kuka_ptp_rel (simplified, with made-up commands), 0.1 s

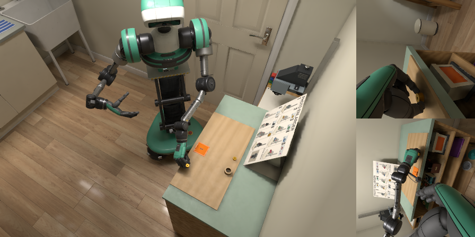R joints -10 37 30 114 115 -89 65, 347 -250 1103, -22 96 16, 71 27 -65, 96, tips 15 -12 123, 21 106 124, 4 106 125, -13 107 122, -28 104 102. L joints 48 -1 -49 59 -2 -50 -10, 659 -13 875, 49 42 -77, -66 75 0, 7, tips 15 -31 125, 16 -62 126, 6 -44 74, -10 -40 66, -22 -39 60. Torso joints 317. Base. Camera 1199 -112 2064, -59 8 -81, 19 98 -4

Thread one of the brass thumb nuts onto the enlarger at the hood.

L: GRIP(0.0)
L: SET_thumb({thumb_x 0.9, thumb_y -4.1, thumb_z -0.8})
L: SET_index({index_x 1.4, index_y 3.5, index_z -0.8})
L: SET_middle({middle_x 0.1, middle_y 0.1, middle_z -2.5})
L: SET_ring({ring_x 0.0, ring_y 0.0, ring_z -2.0})
L: SET_little({little_x 0.5, little_y 0.1, little_z -2.5})
